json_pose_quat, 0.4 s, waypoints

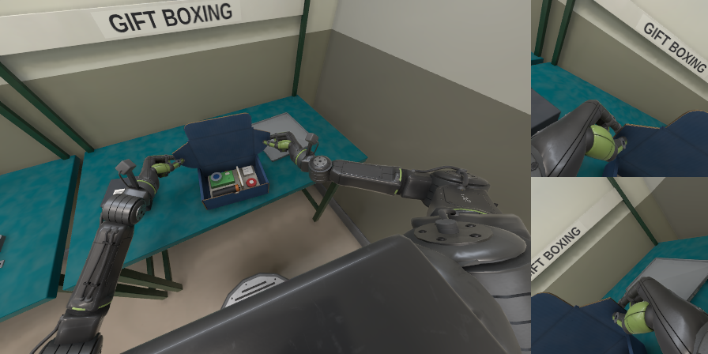R 545 -198 149, 57 80 -20, 81 -58 -1, 0, tips 14 43 124, 16 55 126, 6 45 63, -10 43 56, -22 42 51. L 558 103 151, 45 -81 -37, -87 -49 0, 0, tips 14 -40 123, 17 -52 126, 7 -45 63, -10 -43 56, -22 -41 51. Base. Head -20 53. Camera 91 -26 586, 56 -21 -80, -35 -94 0
{"right": {"position": [0.545, -0.198, 0.149], "rotation": [0.291, -0.690, -0.351, -0.562], "gripper": 0.000, "thumb": [0.014, 0.043, 0.124], "index": [0.016, 0.055, 0.126], "middle": [0.006, 0.045, 0.063], "ring": [-0.010, 0.043, 0.056], "little": [-0.022, 0.042, 0.051]}, "left": {"position": [0.558, 0.103, 0.151], "rotation": [0.284, 0.714, -0.420, 0.483], "gripper": 0.000, "thumb": [0.014, -0.040, 0.123], "index": [0.017, -0.052, 0.126], "middle": [0.007, -0.045, 0.063], "ring": [-0.010, -0.043, 0.056], "little": [-0.022, -0.041, 0.051]}, "base": [0.000, 0.000, 0.000], "head": [-0.355, 0.933]}

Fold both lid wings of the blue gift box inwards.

{"right": {"position": [0.530, -0.178, 0.148], "rotation": [0.221, -0.729, -0.265, -0.592], "thumb": [0.018, 0.055, 0.120], "index": [0.018, 0.040, 0.119], "little": [-0.021, 0.041, 0.051]}, "left": {"position": [0.542, 0.087, 0.152], "rotation": [0.215, 0.767, -0.308, 0.520], "thumb": [0.016, -0.051, 0.119], "index": [0.019, -0.037, 0.120], "little": [-0.021, -0.041, 0.052]}}
